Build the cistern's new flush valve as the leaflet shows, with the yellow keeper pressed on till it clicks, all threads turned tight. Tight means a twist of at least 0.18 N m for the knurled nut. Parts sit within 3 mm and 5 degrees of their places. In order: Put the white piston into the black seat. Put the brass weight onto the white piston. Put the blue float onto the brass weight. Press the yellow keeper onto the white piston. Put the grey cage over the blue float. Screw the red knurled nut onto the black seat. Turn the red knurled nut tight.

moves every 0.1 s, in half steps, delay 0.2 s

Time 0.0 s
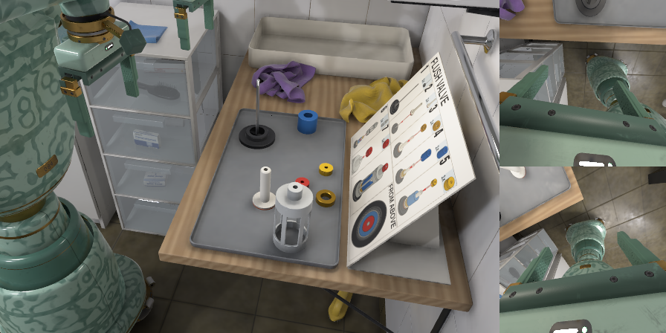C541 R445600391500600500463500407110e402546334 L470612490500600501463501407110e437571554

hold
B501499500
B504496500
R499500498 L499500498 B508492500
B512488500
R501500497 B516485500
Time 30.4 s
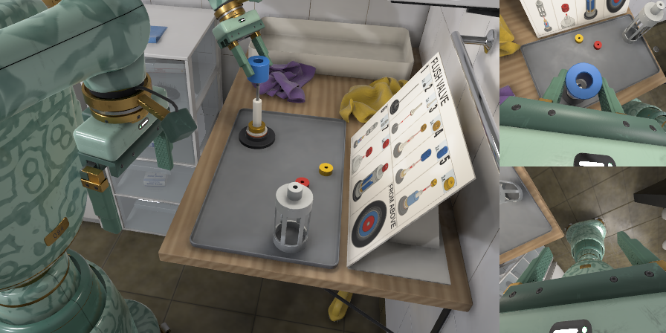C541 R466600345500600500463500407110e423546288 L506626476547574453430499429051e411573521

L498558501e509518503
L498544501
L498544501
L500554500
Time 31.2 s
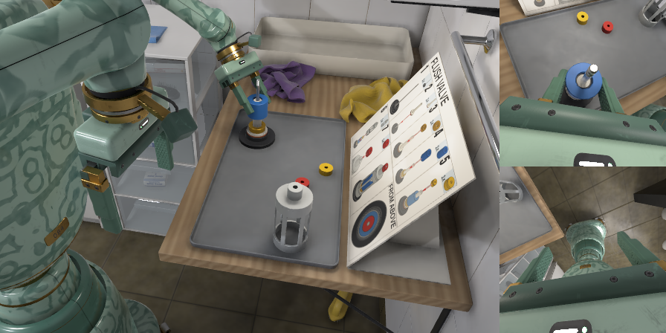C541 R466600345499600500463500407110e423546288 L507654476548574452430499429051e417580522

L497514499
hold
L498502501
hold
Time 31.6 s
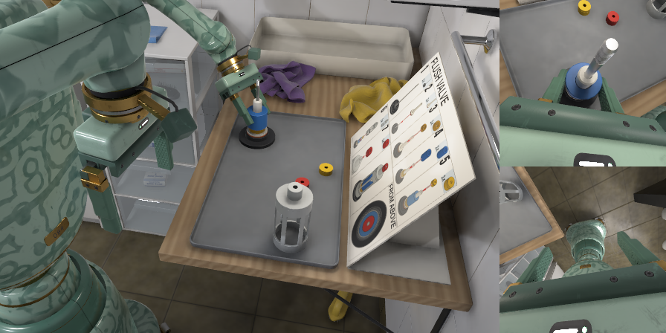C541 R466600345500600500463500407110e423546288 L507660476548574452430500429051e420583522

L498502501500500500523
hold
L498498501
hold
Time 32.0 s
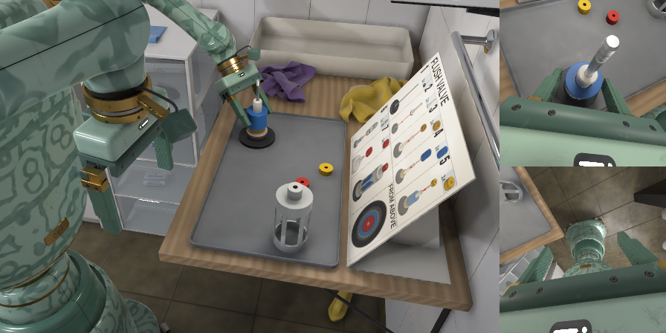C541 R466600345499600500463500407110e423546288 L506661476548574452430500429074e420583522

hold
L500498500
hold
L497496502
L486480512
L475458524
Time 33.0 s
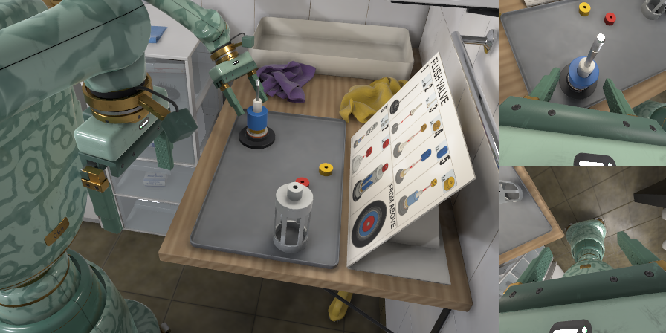C541 R466600345499600500463500407110e423546288 L502653481548574453430500429074e412580521

L564480448516488521500e596478497
L575500439520484523500e625508490
L576516438519480526500
L575526439520480527481
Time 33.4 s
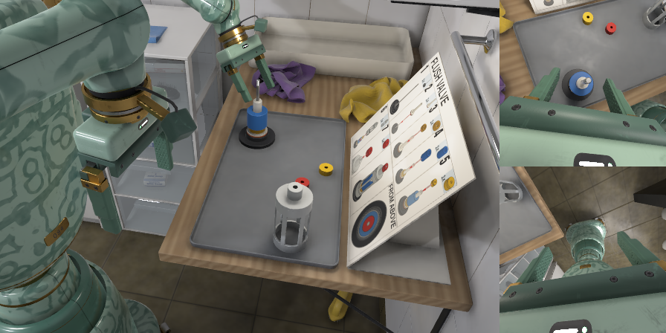C541 R466600345500600500463500407110e423546288 L509643476542583463435499424074e421573520

L573536440520480527500
L571542441519478528500
L566548444517480530500e620580417
L564554444517482530500
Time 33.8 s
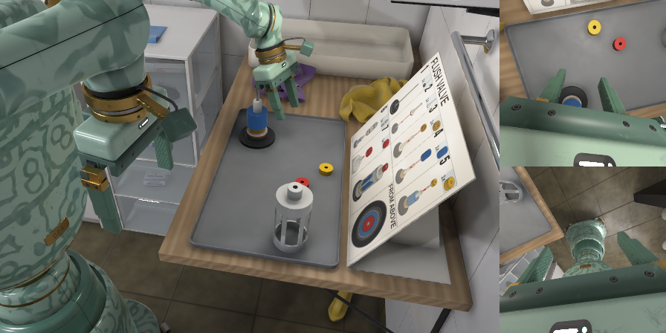C541 R466600345500600500463500407110e423546288 L525648463528594481446499416055e450586514

L560558446516482528500
L555562449512484526500
L543552460508490516500
L528538474504496507500
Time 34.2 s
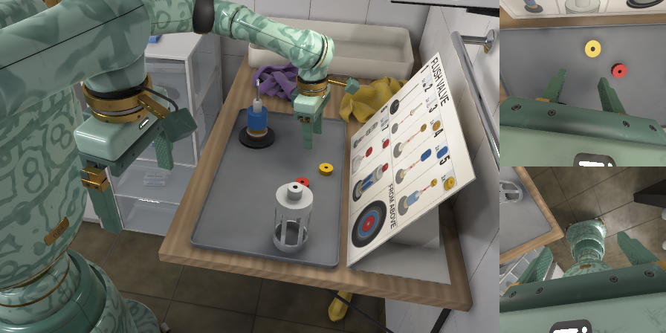C541 R466600345500600500463500407110e423546288 L539659451507600496458499409055e474601494

L512518490
L503504498
hold
hold
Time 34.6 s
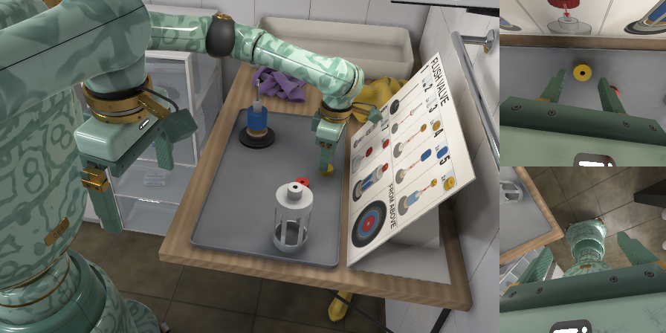C541 R466600345500600500463500407110e423546288 L546668444499600500462499407055e483606479

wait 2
L501498502
hold
L501498502
hold
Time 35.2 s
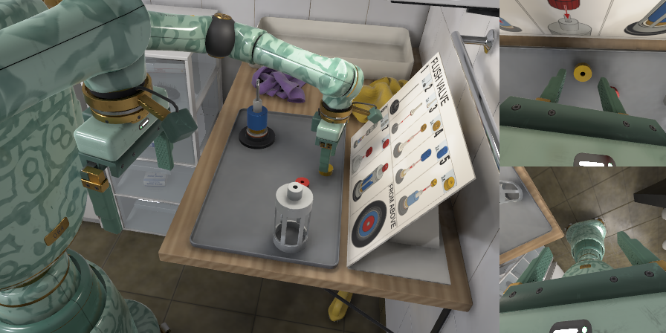C541 R466600345499600500463500407110e423546288 L546668444499600500462499407055e482606480

hold
L497520499
L497540499
L499536498
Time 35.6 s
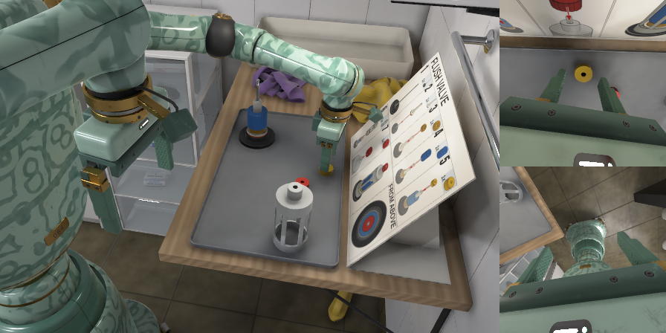C541 R466600345499600500463500407110e423546288 L546668445499600500462499407055e483606480

L499518498500500500460
L498506501500500500460
L498502501500500500460
L498502501500500500490
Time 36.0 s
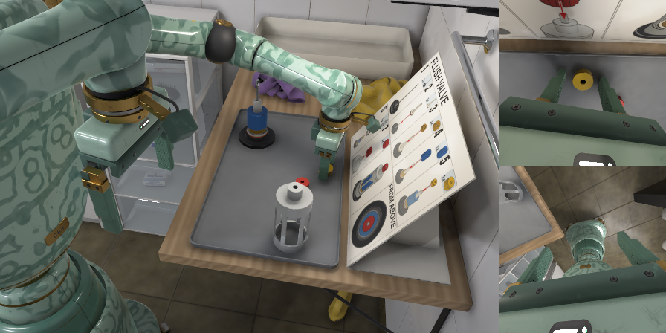C541 R466600345499600500463500407110e423546288 L546675444499600500462499407044e482609478

L498502501500500500490
L498502501500498500490
hold
L498502501500500500500
hold
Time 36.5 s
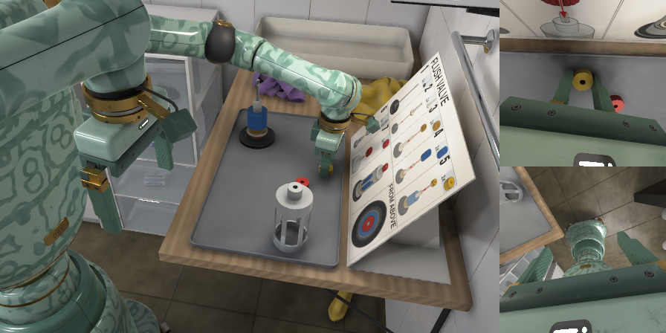C541 R466600345499600500463500407110e423546288 L546675444499600500463499407032e482609478

hold
L498478501
L495450503500496500500
L484422513500488500500
L469408523500478500500
L457408533500468500500
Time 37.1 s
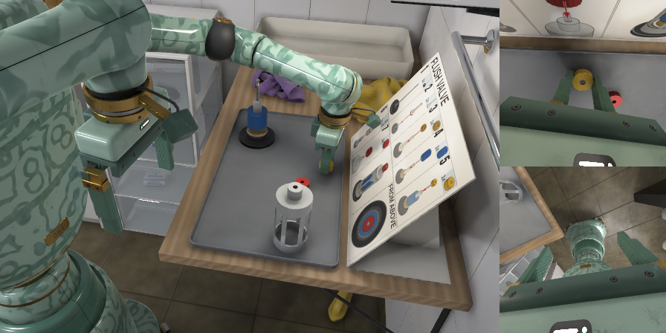C541 R466600345499600500463500407110e423546288 L546670445499600500464500407032e482607480

L447414540499464503500
L443422545499462503500
L440426547499462503500
L436432549499462503500
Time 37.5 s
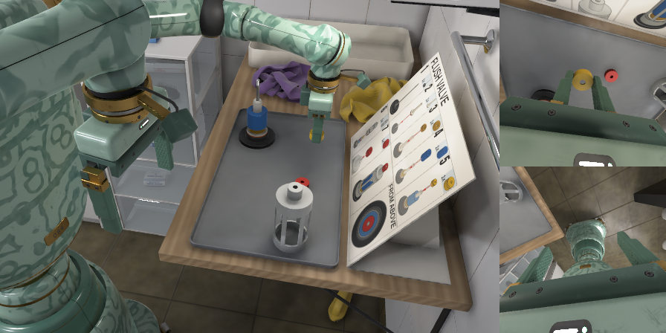C541 R466600345499600500463500407110e423546288 L539653450500600500481500402032e476598492

L434434553501462502500
L431440555501462502500
L429446556499462503500
L426454558498464501500
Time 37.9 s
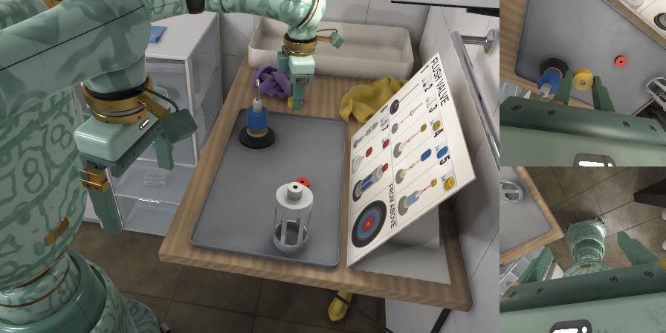C541 R466600345499600500463500407110e423546288 L524636462500600500512500401032e465589504

L431468555501472502500
L446490542501480502500
L464508526
L483510514
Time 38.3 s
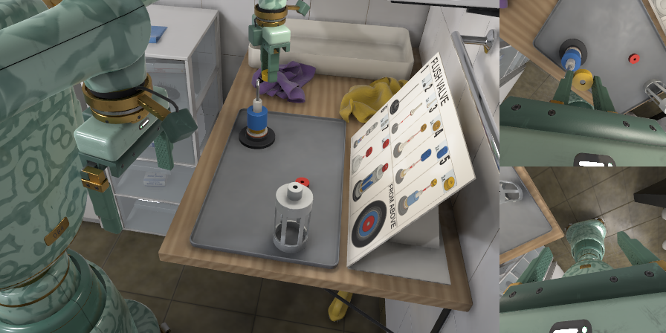C541 R466600345499600500463500407110e423546288 L509627474500600500537500407032e449584514

L493504504
L498500501500498500500
hold
hold
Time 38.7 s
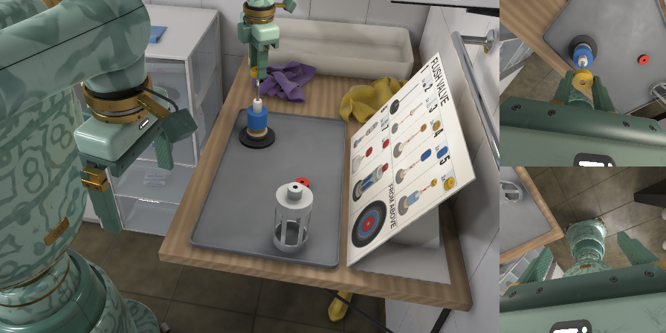C541 R466600345499600500463500407110e423546288 L505628478499600500540500408032e444582517

L500518500
L502534499
L503536501
L500526500
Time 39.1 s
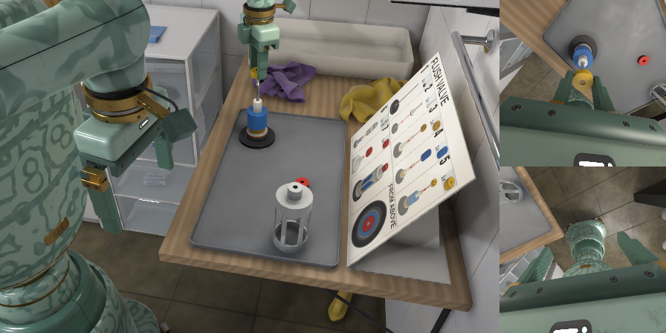C541 R466600345499600500463500407110e423546288 L505629478500600499541500409032e444582517

L498514501501500497500
hold
hold
hold
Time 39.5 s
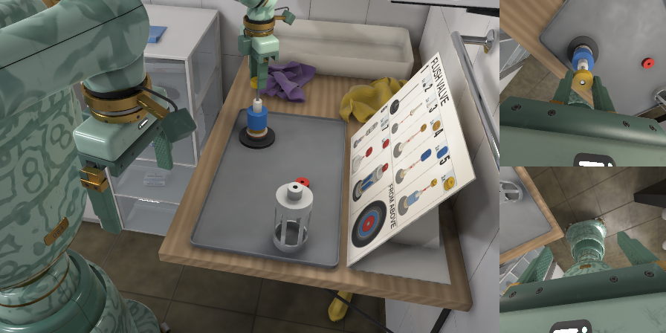C541 R466600345500600500463500407110e423546288 L505636478500600500541500409032e443583517

hold
hold
L500520500
L499540498
L500548500
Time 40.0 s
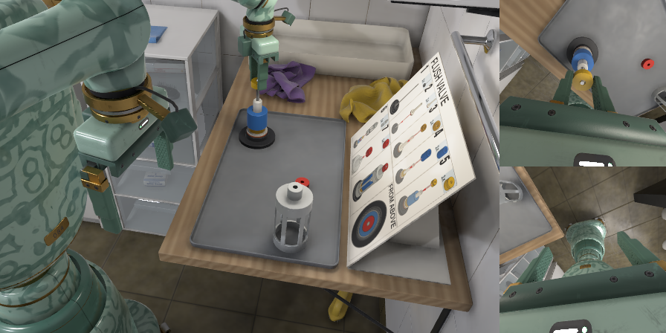C541 R466600345499600500463500407110e423546288 L505636478500600500541500409032e443583517

L498550501
L497540499
L497532499
L500524500
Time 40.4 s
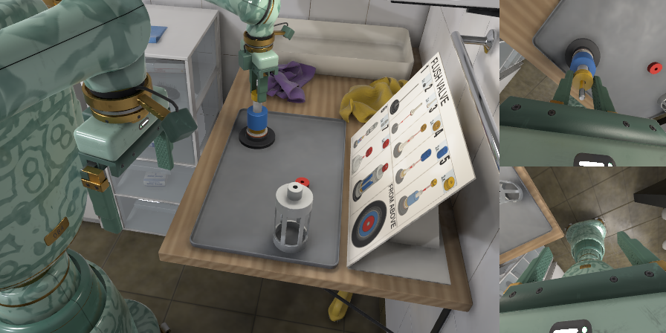C541 R466600345499600500463500407110e423546288 L505646478500600500541500409032e444583517

L500530500
L500530500
L500522500
L498502501
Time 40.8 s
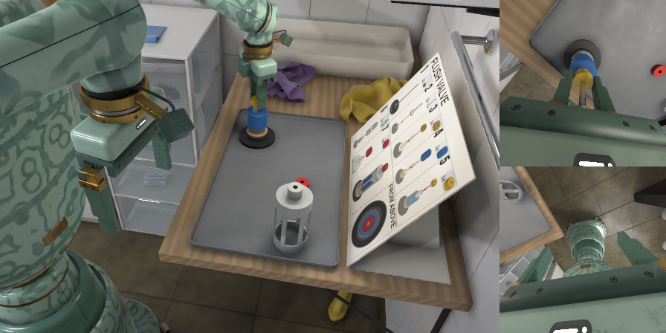C541 R466600345500600500463500407110e423546288 L505650478501600500541500409033e444583517

L500486500
L500474500498500501500
L497470499
L497480499
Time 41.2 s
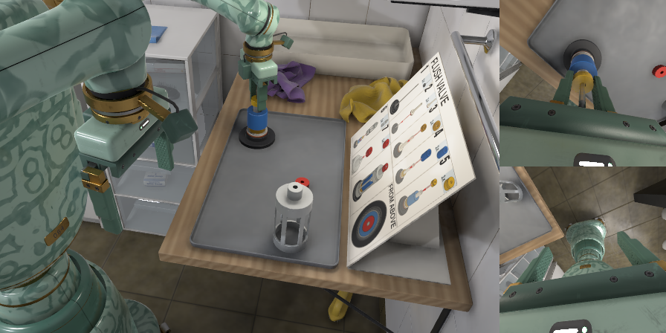C541 R466600345499600500463500407110e423546288 L505650478500600500541500409032e444584517

hold
hold
hold
L499516498
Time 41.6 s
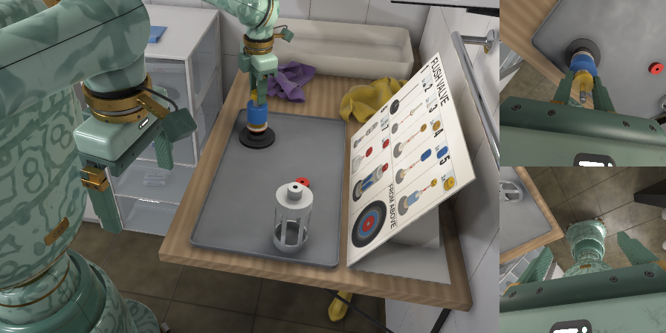C541 R466600345500600500463500407110e423546288 L505646478500600499541499409032e444583517

L500530500
L500526500
L500508500500500500523
hold
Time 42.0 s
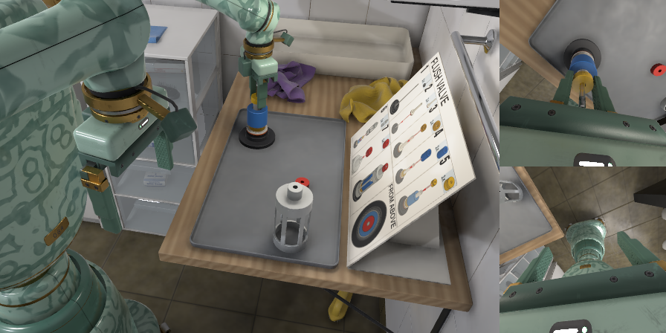C541 R466600345500600500463500407110e423546288 L505649478500600500541500409032e444583517

L498498501
hold
hold
hold
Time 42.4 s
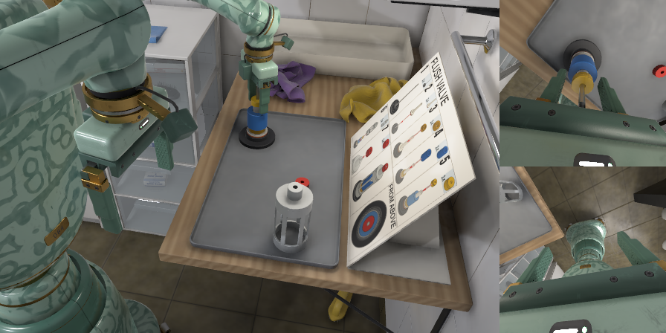C541 R466600345499600500463500407110e423546288 L505651478500600499541500409055e444583516

hold
L500474500e498504504
L499444498e494502502
L501418494501502497500e498498501
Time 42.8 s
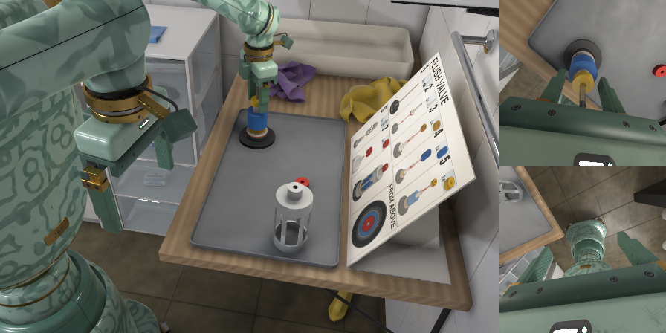C541 R466600345499600500463500407110e423546288 L505650478500600499541500409055e444583517

L502400489502502496497
L505394478502504496500
L507396464504506495500
L511412445504506495500
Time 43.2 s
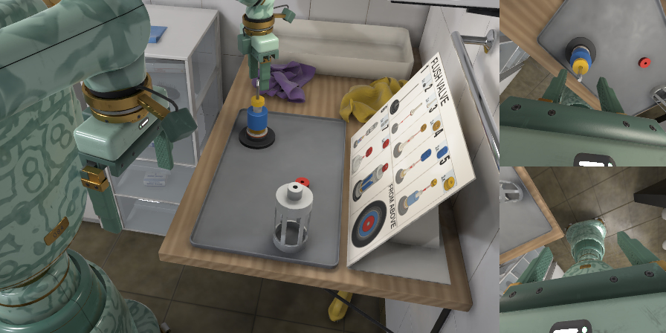C541 R466600345499600500463500407110e423546288 L506631476502600500540499408052e443583517

L514430424503506493500
L518458404503506493500
L522484395503508493500
L521508393503508493500
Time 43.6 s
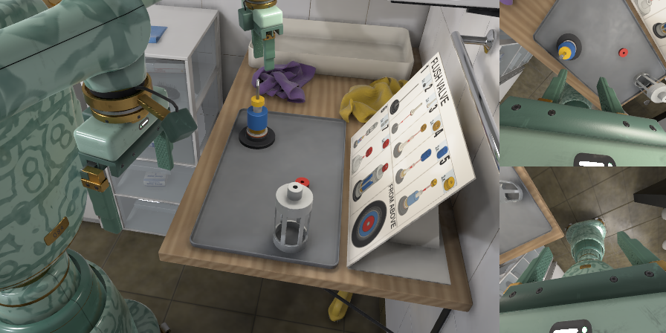C541 R466600345499600500463500407110e423546288 L508614463508600502535500406052e454583512

L519524394502506492500
L519534394500506493500
L517540395500508493500
L518544397502508492500
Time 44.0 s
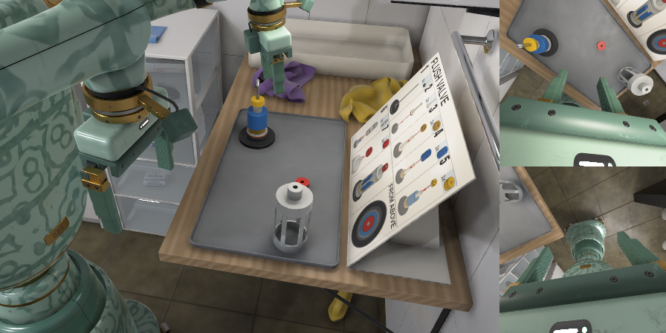C541 R466600345499600500463500407110e423546288 L513616440513599505531500405052e471586500

L520546399501508490500
L518546400499508491500
L517544398500506493500
L518540400500506493500
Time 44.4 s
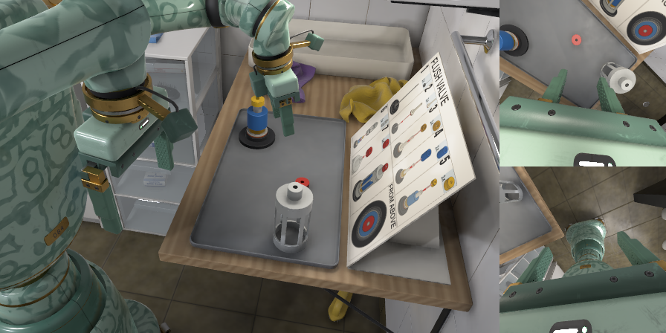C541 R466600345499600500463500407110e423546288 L517624421518598505526501403052e483591484

L517532402
L513522425499502496500
L508510450
L504504473
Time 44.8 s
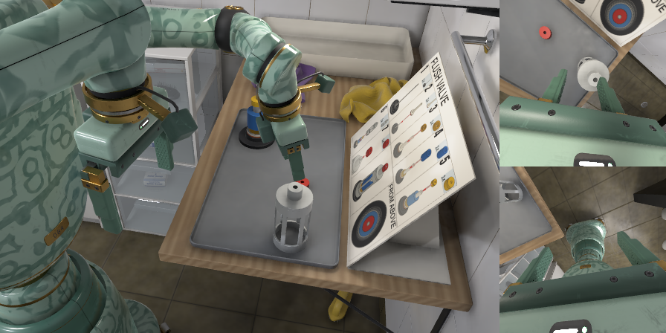C541 R466600345499600500463500407110e423546288 L521633397522597506522500403052e491596465

hold
hold
hold
L499528503500502500500e496528501
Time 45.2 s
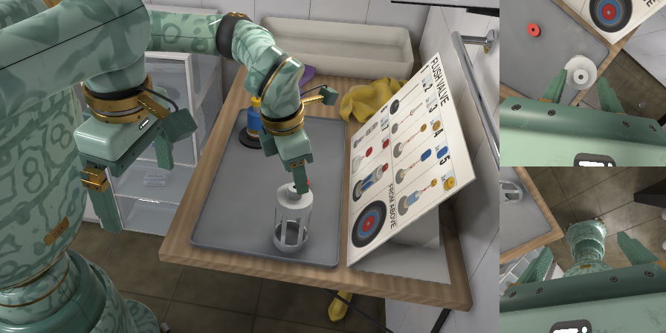C541 R466600345499600500463500407110e423546288 L522634392524597505522500402052e492597458

L499554503e492546503
L498546501
L500520500499500498460
L498506501499500498460
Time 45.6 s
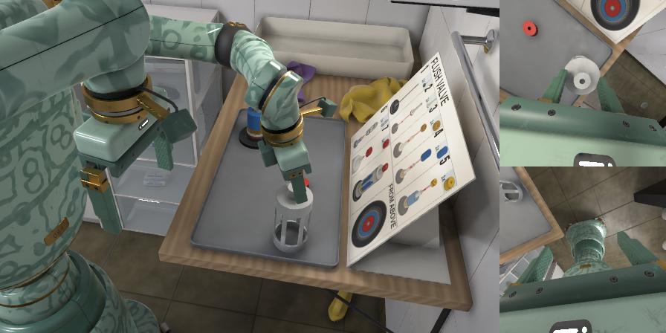C541 R466600345499600500463500407110e423546288 L522641392523597505521500402052e491602459

L498502501500500500460
L500502500500500500474
hold
hold
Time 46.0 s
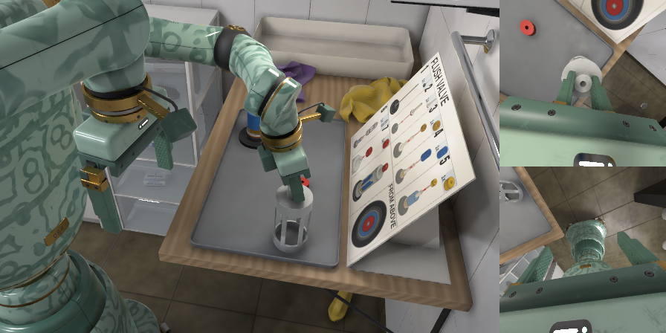C541 R466600345500600500463500407110e423546288 L522643392524597505521500402027e491604459

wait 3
L498478504
L496452512
L493430536
L487424561
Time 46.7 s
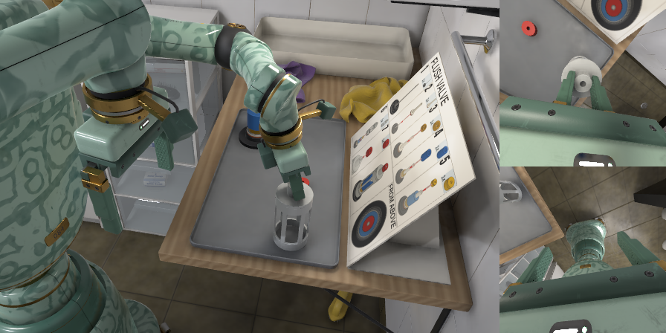C541 R466600345499600500463500407110e423547288 L522641393524597505521500402027e491603459

L484428578
L483432588501500502500
L482438593e468464576
L482442593
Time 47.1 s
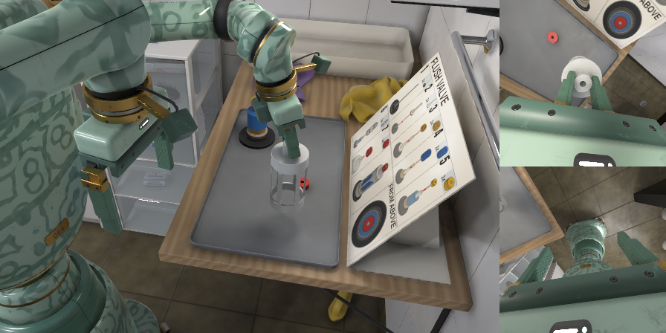C541 R466600345499600500463500407110e423546288 L519625406524597504521499402027e489592470

L482444596
L482446596
L480448597
L481450599
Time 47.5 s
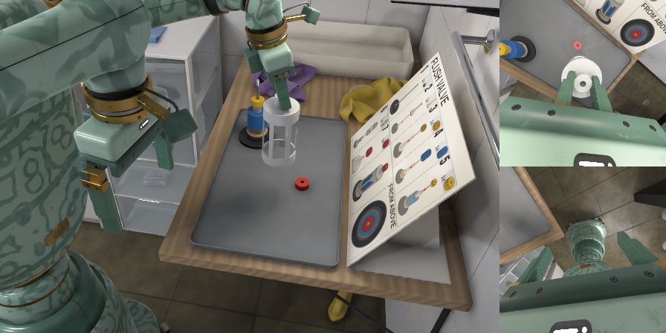C541 R466600345499600500463500407110e423546288 L516612427524597504521499402027e481585487

L481454599
L480456601
L480458601
L480462601503498501500
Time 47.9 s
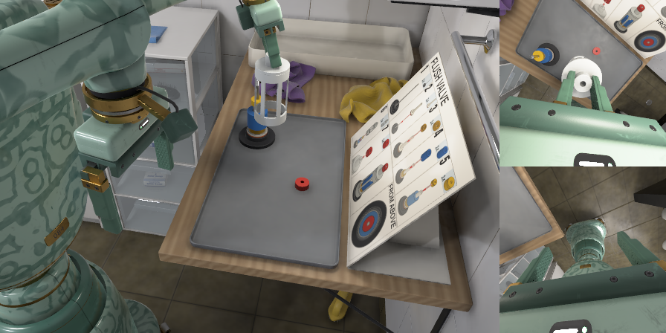C541 R466600345499600500463500407110e423546288 L512602448524597504521499402027e468581502

L480470601
L482480596
L486496576
L490508550
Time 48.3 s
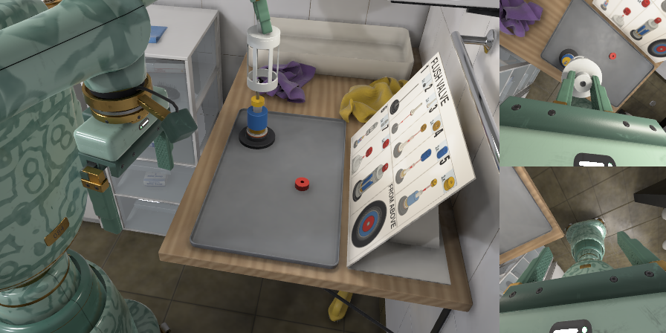C541 R466600345499600500463500407110e423546288 L508595469524597504521499402027e455581511

L497510524
hold
L498500501
hold
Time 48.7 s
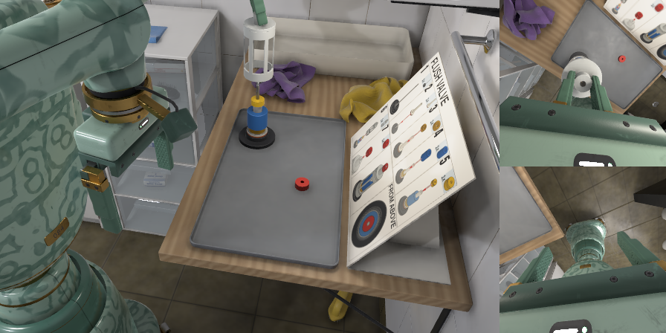C541 R466600345499600500463500407110e423546288 L506596478524597505521500402027e447583516

L497502499
L499522498
L499546498499500498500
L499564498
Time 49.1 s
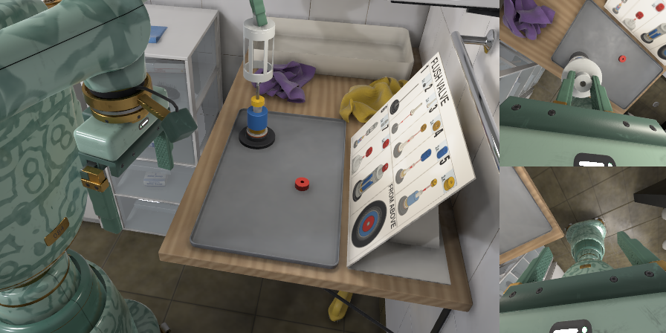C541 R466600345499600500463500407110e423546288 L506597478524597505521500402027e446583516

L498574501
L498580501500502500500
L497582499
L497576499
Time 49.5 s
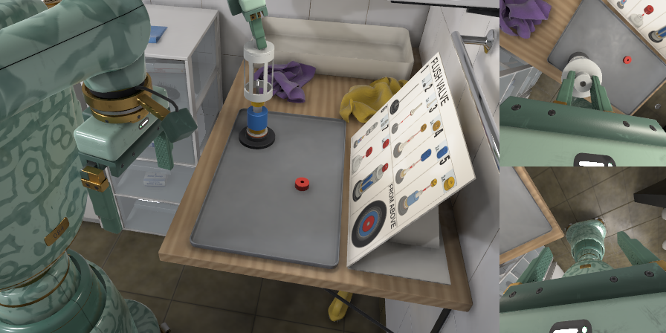C541 R466600345499600500463500407110e423546288 L506612478524597505522499402027e440585518

L497566499
L500550500
L500538500
L497542499
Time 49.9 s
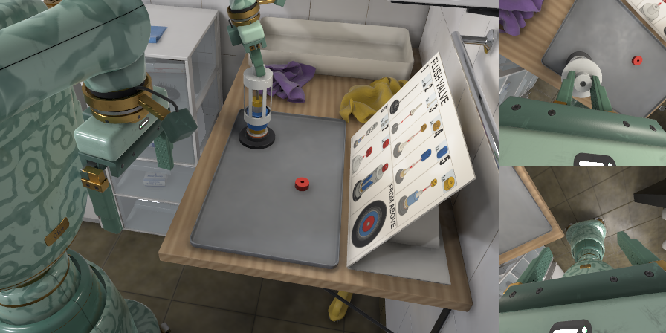C541 R466600345499600500463500407110e423546288 L506628478524597505521500402027e436586519

L497548499
L500542500
L500528500
L497514499499500498500
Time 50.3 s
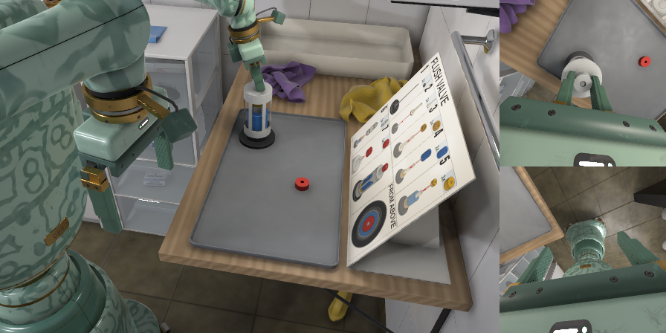C541 R466600345500600500463500407110e423546288 L506638478524597505521500402027e435586520

hold
hold
hold
L500500500498500501526
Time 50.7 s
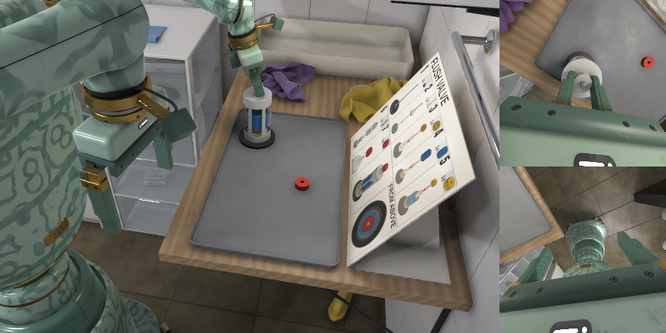C541 R466600345500600500463500407110e423546288 L506641478525597505521499402027e434586520

hold
L499498498500500500500
hold
hold
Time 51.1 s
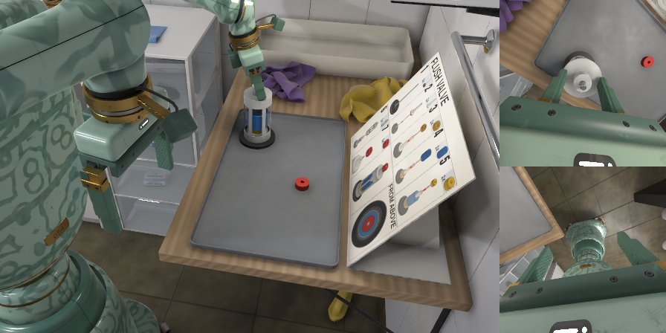C541 R466600345499600500463500407110e423546288 L506641478524597504521499402053e434586520

hold
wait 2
L494474499e498508501
L492448496500498500500
L502436477499494503500
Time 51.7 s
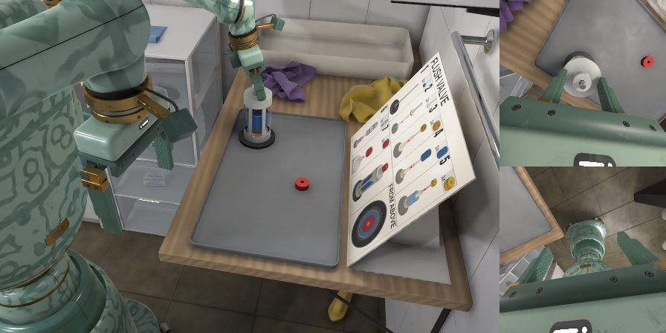C541 R466600345499600500463500407110e423546288 L506641478524597504521499402053e434586520

L516444459499488506503
L535474434498480508500
L546508417498474511500
L550534412496470512500
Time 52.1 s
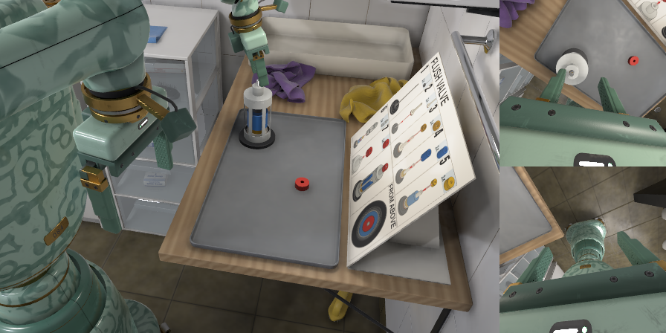C541 R466600345499600500463500407110e423546288 L507628472522598505528499404056e440586518

L548552416493470512500
L545564423492470510500
L543574427494472509500
L539580431494472509500
